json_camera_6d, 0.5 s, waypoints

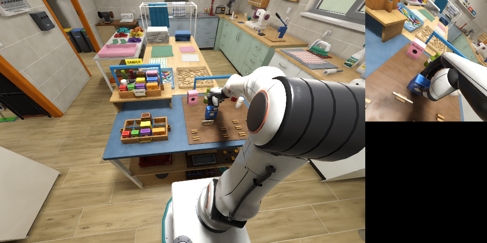R 201 -95 822, -1 64 77, -11 -77 63, 30, tips 21 41 177, 33 92 178, 8 93 178, -14 57 85, -30 57 77. Base. Camera 686, 0 -65 -76
{"arm": {"position": [0.201, -0.095, 0.822], "rotation": [-0.994, 0.082, -0.075, -0.111, -0.766, 0.633], "gripper": 0.030, "thumb": [0.021, 0.041, 0.177], "index": [0.033, 0.092, 0.178], "middle": [0.008, 0.093, 0.178], "ring": [-0.014, 0.057, 0.085], "little": [-0.030, 0.057, 0.077]}, "base": [0.000, 0.000, 0.000]}

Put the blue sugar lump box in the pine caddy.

{"arm": {"position": [0.087, -0.081, 0.779], "rotation": [-0.994, 0.082, -0.078, -0.113, -0.764, 0.635], "gripper": 0.016, "thumb": [0.023, 0.062, 0.171], "index": [0.032, 0.080, 0.175], "middle": [0.008, 0.084, 0.175], "ring": [-0.015, 0.059, 0.081], "little": [-0.030, 0.059, 0.073]}, "base": [0.000, 0.000, 0.000]}
